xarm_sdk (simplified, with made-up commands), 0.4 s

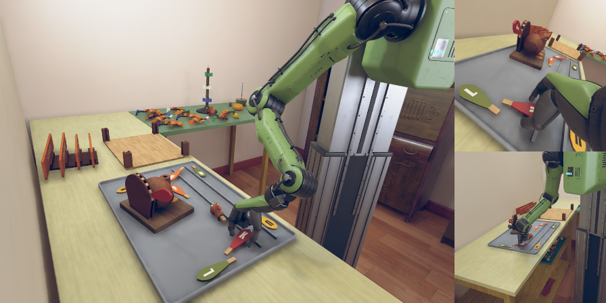R 152 -449 26, 16 -20 -97, -77 -63 0, 26, tips 15 18 124, 15 75 126, 7 44 74, -10 40 66. Base. Camera 698 -593 495, -91 16 -37, 14 99 6
arm.set_servo_cartesian([152.2, -449.0, 26.0, 180.0, -14.8, -50.7])
arm.set_gripper_position(232)
arm.move_thumb(14.9, 18.3, 124.1)
arm.move_index(15.2, 75.5, 125.6)
arm.move_middle(6.5, 43.6, 73.7)
arm.move_ring(-9.8, 39.9, 66.0)
base.move(0.0, 0.0, 0.0)

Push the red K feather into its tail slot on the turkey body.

arm.set_servo_cartesian([145.3, -440.3, 25.9, 180.0, -14.8, -52.7])
arm.set_gripper_position(231)
arm.move_thumb(15.0, 18.0, 124.1)
arm.move_index(15.0, 75.8, 125.6)
arm.move_middle(6.5, 43.6, 73.8)
arm.move_ring(-9.8, 39.9, 66.1)
